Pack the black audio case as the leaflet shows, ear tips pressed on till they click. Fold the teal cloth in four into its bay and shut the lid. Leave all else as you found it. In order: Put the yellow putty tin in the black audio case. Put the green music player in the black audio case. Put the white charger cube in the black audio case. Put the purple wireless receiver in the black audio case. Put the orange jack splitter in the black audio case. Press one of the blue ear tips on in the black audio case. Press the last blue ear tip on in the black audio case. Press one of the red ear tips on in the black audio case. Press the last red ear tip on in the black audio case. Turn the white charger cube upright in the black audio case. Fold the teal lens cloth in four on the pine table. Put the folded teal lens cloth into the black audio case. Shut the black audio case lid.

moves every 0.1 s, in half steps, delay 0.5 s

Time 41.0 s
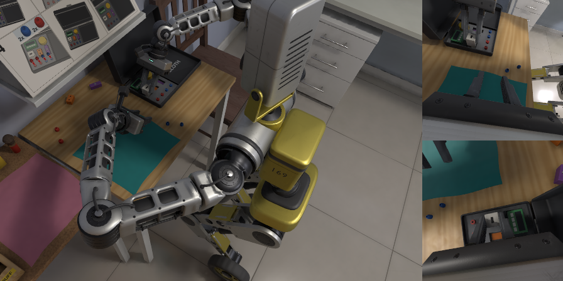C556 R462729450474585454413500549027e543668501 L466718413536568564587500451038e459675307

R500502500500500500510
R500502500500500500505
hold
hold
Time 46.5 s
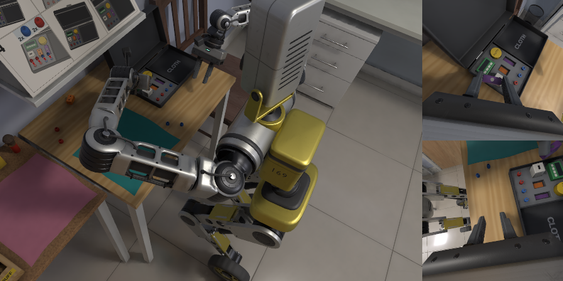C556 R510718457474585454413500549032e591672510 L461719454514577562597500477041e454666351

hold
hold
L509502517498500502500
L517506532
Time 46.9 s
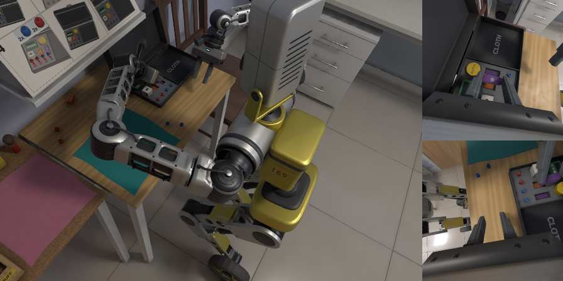C556 R510718457474585454413500549032e591672510 L470724463532576556587500451041e454674361

L514516526
L506526511
R500500500 L501524504
L500518500
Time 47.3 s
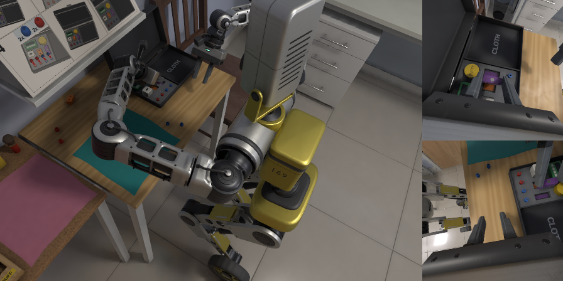C556 R510718457474585454413500549032e591672510 L471724465532577556587500451041e455674362

L500514500
L500514500
L500508500
hold
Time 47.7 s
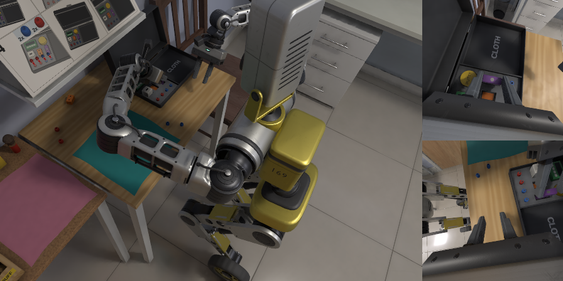C556 R510718457474585454413500549032e591672510 L473729469531577556587500451041e456676366

hold
L500502500500500500510
L500502500500500500505
hold
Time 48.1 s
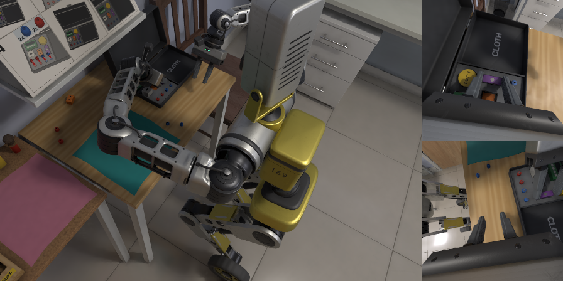C556 R510718457474585454413500549032e591672510 L473731469531577556587500451041e456678366

hold
L498486498
L495462495500496500500e500468490
L477454483500482500500
L451468467500460500500
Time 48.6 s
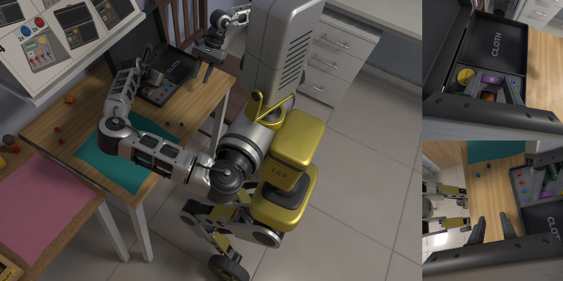C556 R510718457474585454413500549032e591672510 L473731468531577556587500451046e456678366

L430486454500446500500
L424490449500440500500
L423490447500438500503
L423490447500438500500
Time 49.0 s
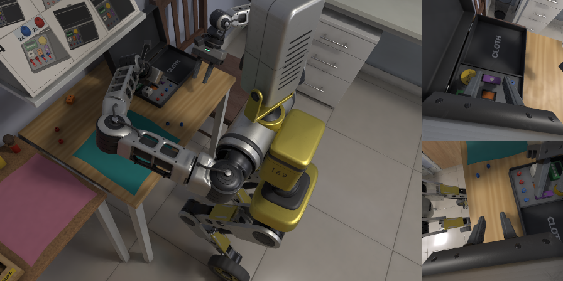C556 R510718457474585454413500549032e591672510 L471725467528577558590501456046e456672364

L423490447500438498500e525434478
L423492447500438498500e513464478
L421492447500438500500e498496472
L421492447500436500500e494506477
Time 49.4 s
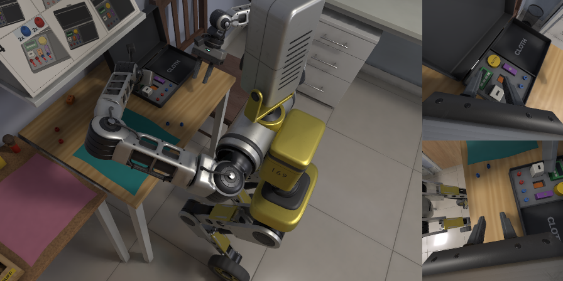C556 R510718457474585454413500549032e591672510 L455722456501577564600501498049e456658352

L421494455500436500500e493512493
L418502466500436500500e492520511
L414512480500438500500
L412518495500438500500
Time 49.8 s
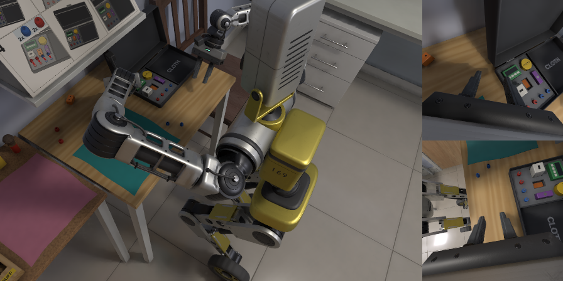C556 R510718457474585454413500549032e591671510 L438720444472577558590500543049e459650346

L411522503498438500500
L412526507498438500500
L420524508500446502500
L436518506500456502500
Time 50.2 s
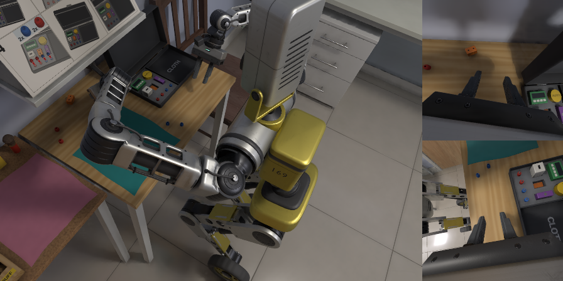C556 R510718457474585454413500549032e591672510 L420720437449577539560500580049e458654348

L460512504500472500500
L484506504500488500500
hold
hold
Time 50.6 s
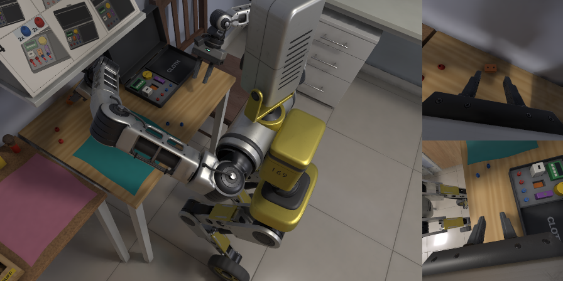C556 R510718457474585454413500549032e591671510 L401725437437577512520500598049e459662366

hold
L502518500
L502532500502502500500
L500526500
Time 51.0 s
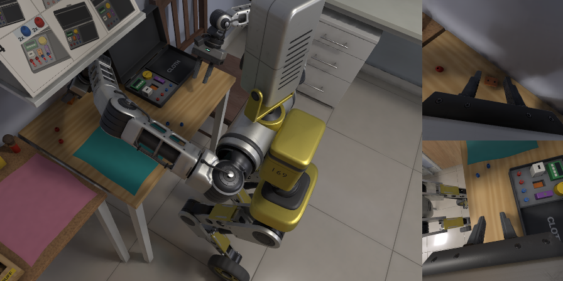C556 R510718457474585454413500549032e591671510 L395727438436576504506501600049e460667372

hold
hold
L500500500500500500472
hold
hold
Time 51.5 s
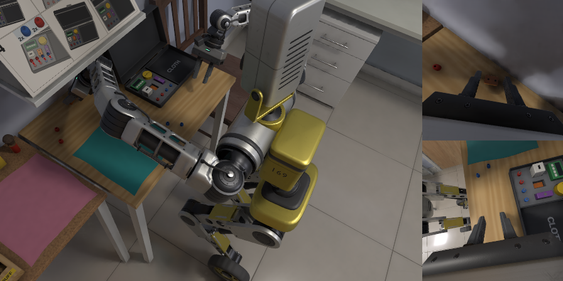C556 R510718457474585454413500549032e591672510 L396731438436577505507500600049e460669372

hold
hold
hold
L504474501500502500500
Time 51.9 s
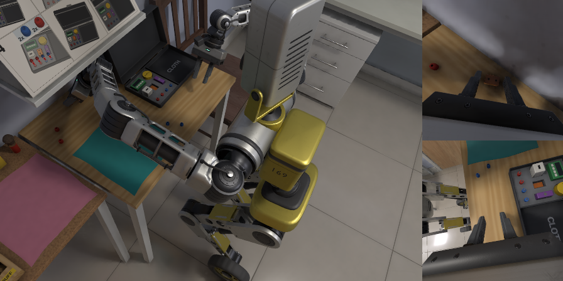C556 R510718457474585454413500549032e591672510 L396731438436576505507500600031e460669372

L512452502500508500500
L543456504500526500500
L576476505498546500500
L596486506500558500500
L602490507500562498500
L604492507500562498500
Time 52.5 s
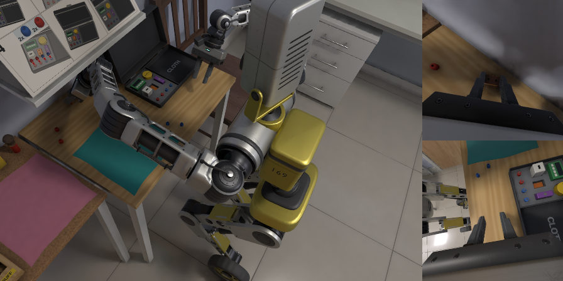C556 R510718457474585454413500549032e591672510 L396728438436576506509500600031e460666370

L604492509500562498500
L604494507500564500500
L604492509500564500500e500490458
L604492509500562498500e501492467
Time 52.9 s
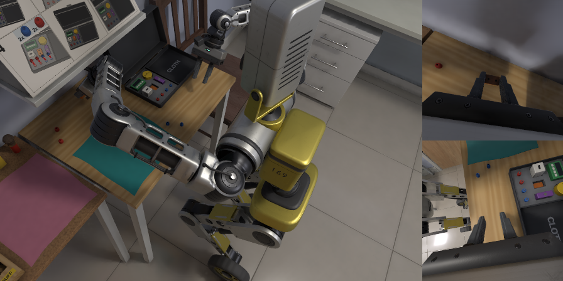C556 R510718457474585454413500549032e591672510 L413722439441576528543500590031e458656355

L600494509500562498500e500498476
L587498515500564500500
L572502522500564500500
L551510531500564498500
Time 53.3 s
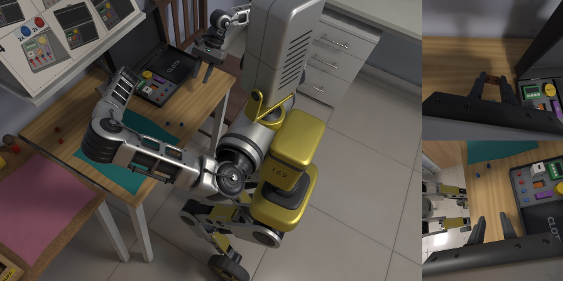C556 R510718457474585454413500549032e591671510 L436721441460576551579501561031e457654344

L532514536500564498500
L524516539500562500500
L522516539500560502500
L519512532502550502500
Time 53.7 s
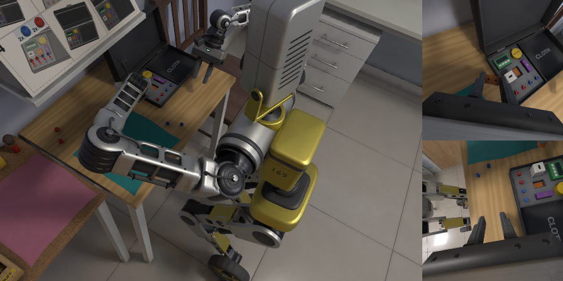C556 R510718457474585454413500549032e591671510 L456719443487576563598501518031e456655341

L513510522502538500500
L508504513500522500500
hold
hold
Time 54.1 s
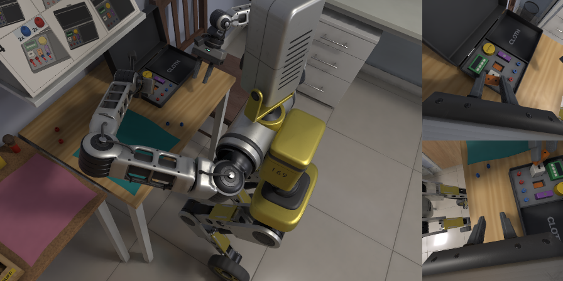C556 R510718457474585454413500549032e591671510 L463722451518577561596500472031e452670348

hold
L509506517
L517512532
L514524528
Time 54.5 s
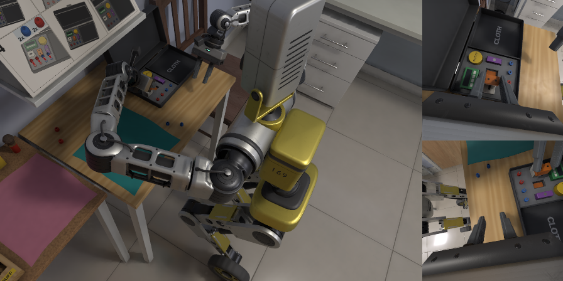C556 R510718457474585454413500549032e591671510 L466723455532577556587500450031e452676353

L506530513
L501522504
L500516502
L500514500
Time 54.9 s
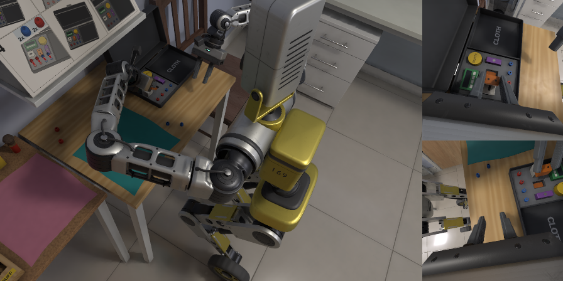C556 R510718457474585454413500549032e591671510 L467723458532576556587500450031e453676356

L500512500
L500508500
hold
hold
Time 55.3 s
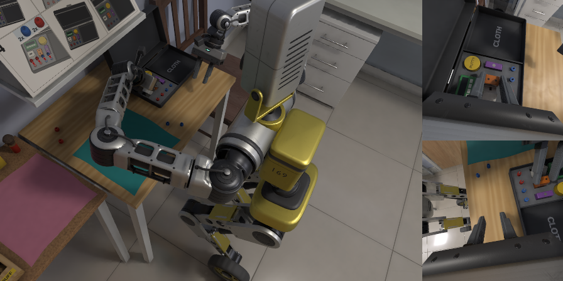C556 R510718457474585454413500549032e591671510 L468729461532577556587500450031e453679358

L500504500500500500510
L500504500500500500505
hold
L500500500
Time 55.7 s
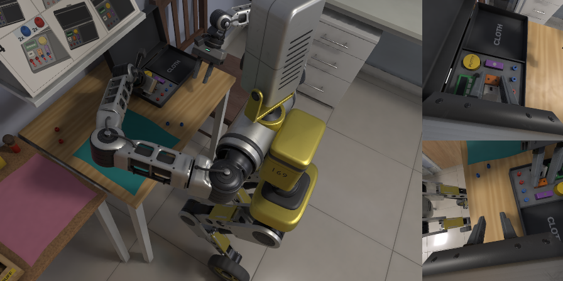C556 R510718457474585454413500549032e591671510 L469730461532576556587500450031e453679358

L500488498
L501464496
L507450479496496503500
L519454453491494505500
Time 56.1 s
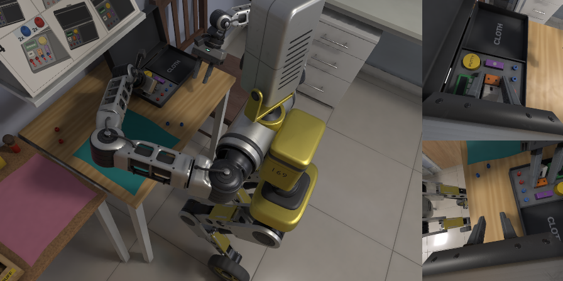C556 R510718457474585454413500549032e591672510 L468731461532576556587500450036e453680358

L526464431489492506500
L530470419487490506500e505436441
L534486414485490506492
L536508414485490508500
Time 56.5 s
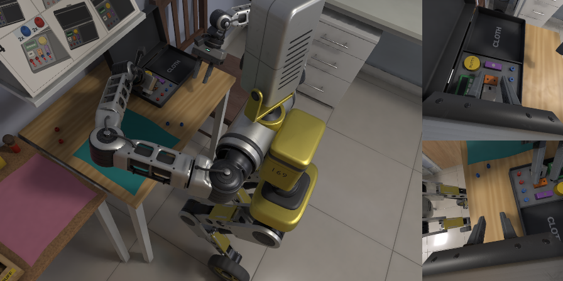C556 R510718457474585454413500549032e591671510 L469725459531577555587500451036e453675356

L534530416485490506500
L531544421484490504500
L526544431486492504500
L520536446490494503500
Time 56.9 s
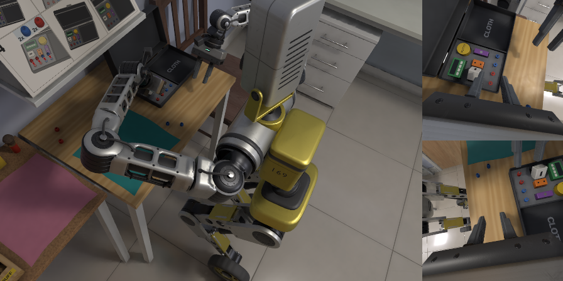C556 R510718457474585454413500549032e591671510 L476718442523584550591500458036e454663344

L513524466492496503500
L506512485496498501500
hold
hold
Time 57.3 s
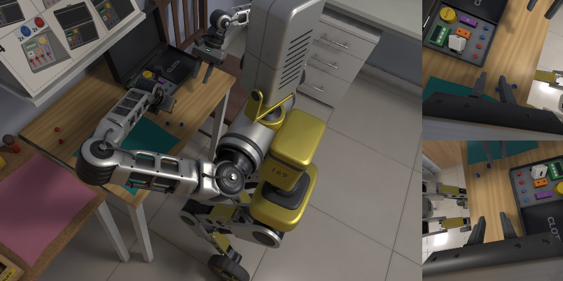C556 R510718457474585454413500549032e591671510 L482726425516589542594500465028e455658334

hold
L502516502
L502528502
L502522502
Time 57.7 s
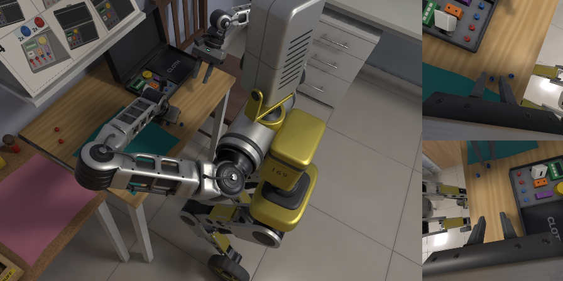C556 R510718457474585454413500549032e591671510 L484730420514591540594500467028e456658333

hold
hold
L500500498500500500472
hold
L500500500
